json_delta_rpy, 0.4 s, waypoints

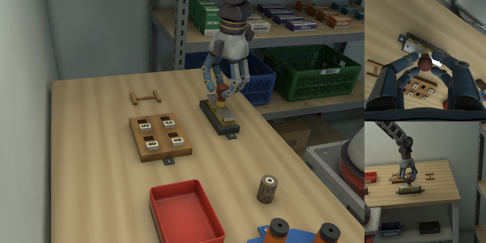R 559 -305 898, 0 0 -100, -48 88 0, 26, tips 18 -21 147, 18 21 146, -18 20 146, -18 -21 147. Base. Camera 913 366 1299, -29 -77 -57, -95 31 6

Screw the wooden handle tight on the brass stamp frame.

{"arm": {"position": {"x": 0.0, "y": 0.2, "z": 0.8}, "grip": 0.14, "thumb": {"thumb_x": 0.0, "thumb_y": 6.0, "thumb_z": -1.0}, "index": {"index_x": 0.0, "index_y": -5.0, "index_z": 0.0}, "middle": {"middle_x": 0.0, "middle_y": -4.0, "middle_z": 0.0}, "ring": {"ring_x": 0.0, "ring_y": 5.0, "ring_z": 0.0}}, "base": {"forward": 0.0, "left": -0.4, "turn_left": 0.0}}
